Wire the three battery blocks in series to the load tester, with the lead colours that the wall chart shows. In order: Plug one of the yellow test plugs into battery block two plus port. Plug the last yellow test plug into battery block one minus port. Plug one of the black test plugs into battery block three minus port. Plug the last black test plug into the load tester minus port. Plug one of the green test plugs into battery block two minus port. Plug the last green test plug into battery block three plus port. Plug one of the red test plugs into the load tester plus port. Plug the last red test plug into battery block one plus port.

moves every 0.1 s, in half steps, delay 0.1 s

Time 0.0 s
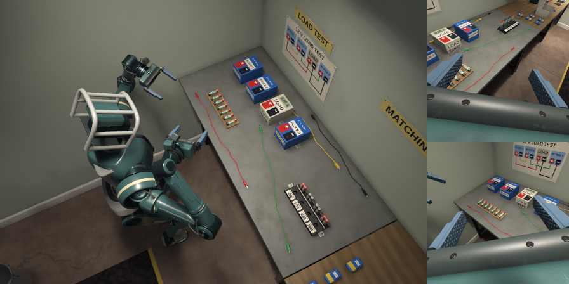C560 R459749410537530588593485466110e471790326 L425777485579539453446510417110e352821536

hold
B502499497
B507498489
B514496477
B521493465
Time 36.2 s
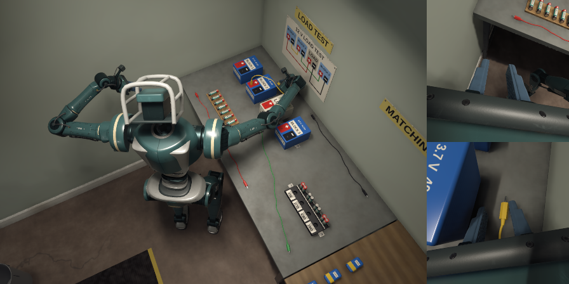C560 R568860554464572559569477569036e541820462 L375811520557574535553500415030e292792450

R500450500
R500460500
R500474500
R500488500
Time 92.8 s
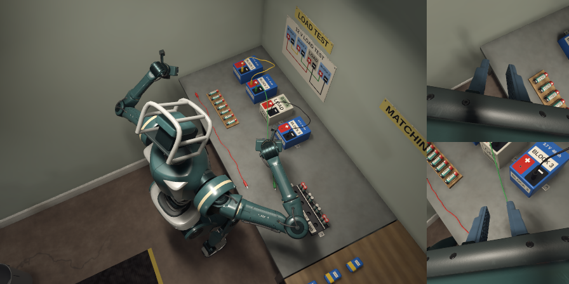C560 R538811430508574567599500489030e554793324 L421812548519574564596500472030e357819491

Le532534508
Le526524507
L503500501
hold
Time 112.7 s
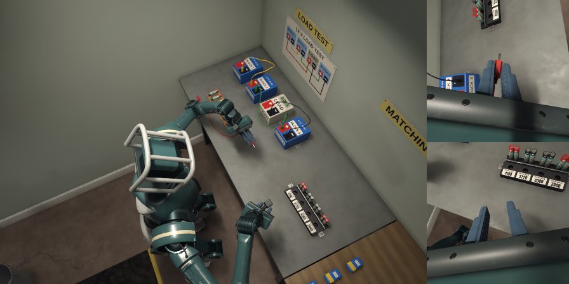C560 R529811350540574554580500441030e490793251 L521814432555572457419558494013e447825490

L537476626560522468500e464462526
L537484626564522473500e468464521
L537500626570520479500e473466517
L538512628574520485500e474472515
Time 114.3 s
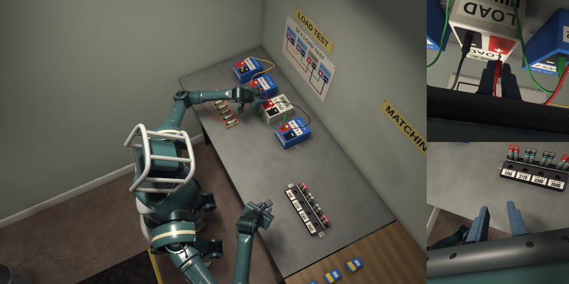C560 R529811350540574554580500441030e490793251 L544833503567569529459501591013e435815497

L500500500
hold
L500500500
L499506498
L499512498
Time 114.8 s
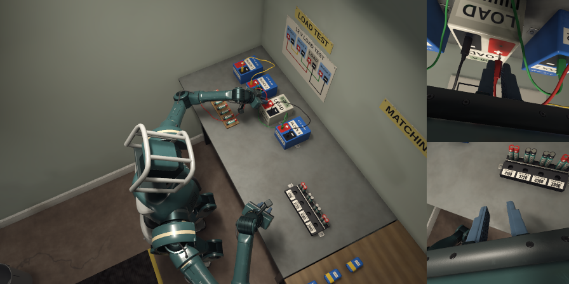C560 R529811350540574554580500441030e490793251 L544834503567568529459500591013e435815497

L500516500
L500514500
L499512498
L499510498
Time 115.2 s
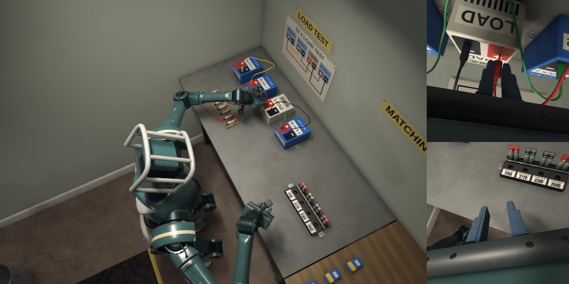C560 R529811350540574554580500441030e490793251 L544836503567568529459500591013e434815497

L500506500
hold
hold
hold
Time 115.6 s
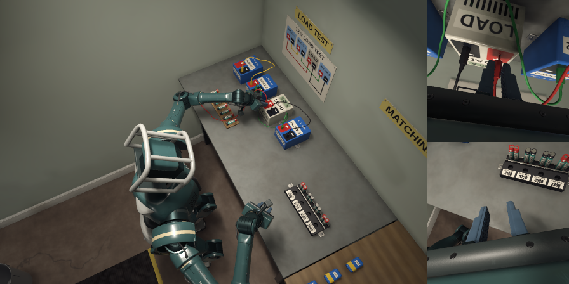C560 R529811350540574554580500441030e490793251 L544838503567568530459500591013e434816497

L500508500
L500516500
L497524499499500503500
L497530499
L497532499
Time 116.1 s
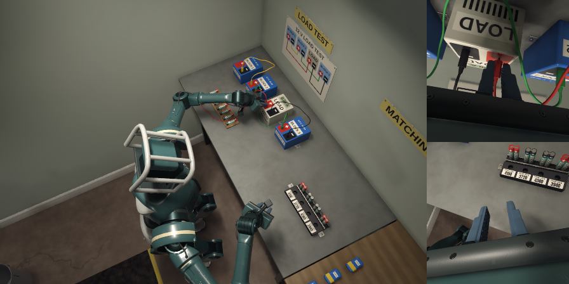C560 R529811350540574554580500441030e490793251 L544839503568567530459500591013e433816497

L497536499
L497532499
L497530499497500507500
L497522499
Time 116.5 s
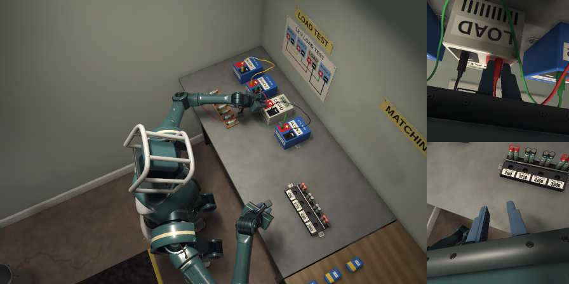C560 R529811350540574554580500441030e490793251 L544841503569566530459500591013e433816497

L497514499
L500506500
L500498500
hold
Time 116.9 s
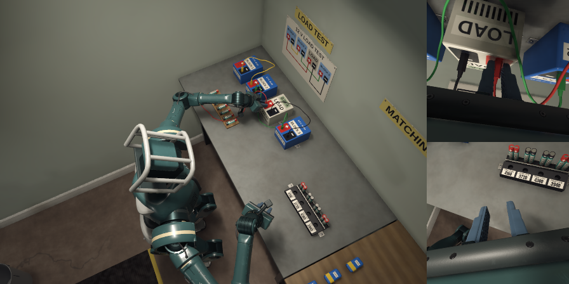C560 R529812350540574554580500441030e490793251 L544841503568567530460500591013e433816497

hold
hold
L497496499500500500517
hold
hold
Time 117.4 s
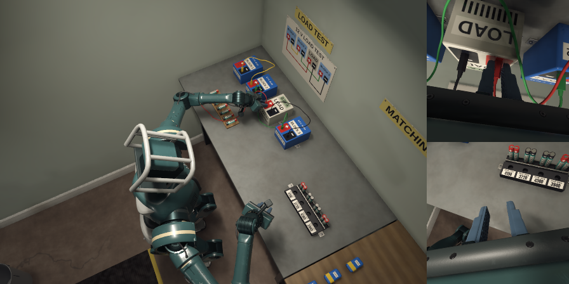C560 R529811350540574554580500441030e490793251 L544841503567568529460500591013e434816497

L500500500
hold
hold
L496496498
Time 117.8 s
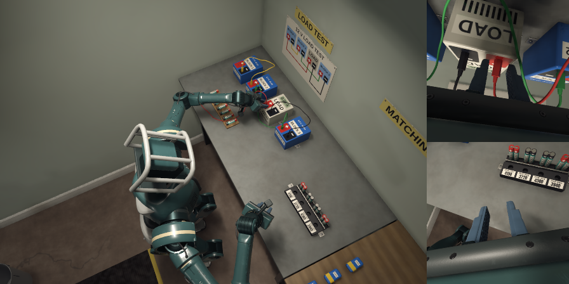C560 R529811350540574554580500441030e490793251 L543840503567568529459500591030e434816497

L491488497
L481474493
L470456486e478476510
L458438479
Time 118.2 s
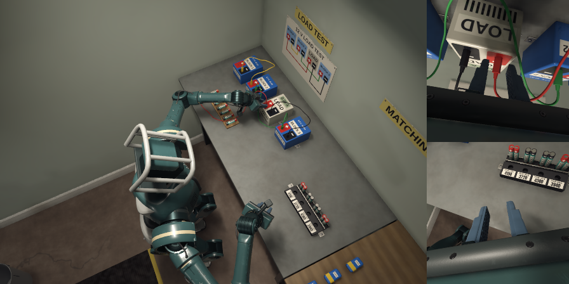C560 R529811350540574554580500441030e490793251 L541837502567568529459500591030e432814498

L452424474
L450418471
L452416469
L459428474
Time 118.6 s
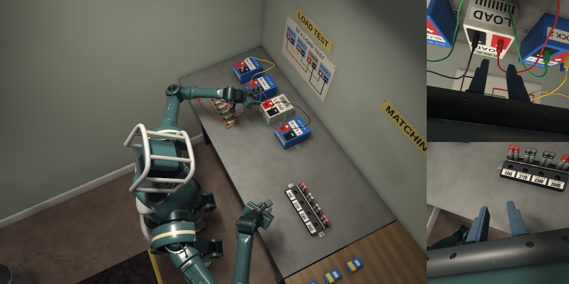C560 R529811350540574554580500441030e490793251 L532822497567568530460500591030e425804501

L471448481
L485472491
L495488496
hold
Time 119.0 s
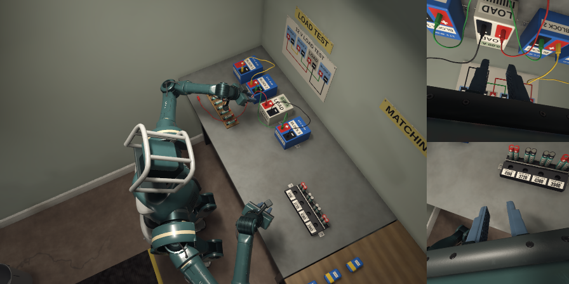C560 R529811350540574554580500441030e490793251 L525811493567568530460500591030e422797502

hold
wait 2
L500500500497498499500
L498502501493494497500
L499502503490490495500e497506499
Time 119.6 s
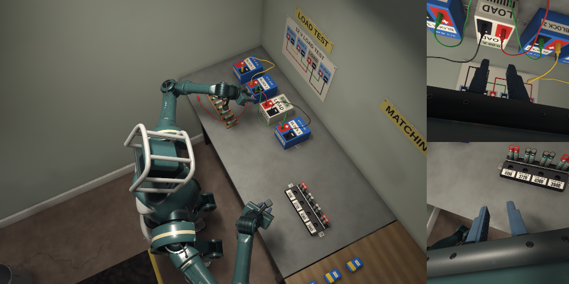C560 R529811350540574554580500441030e490793251 L525810492567569529459501591030e422797502

L499504503487486494500
L498506504482480495500
L496504505478476493500e502514499
L496506505475472490500
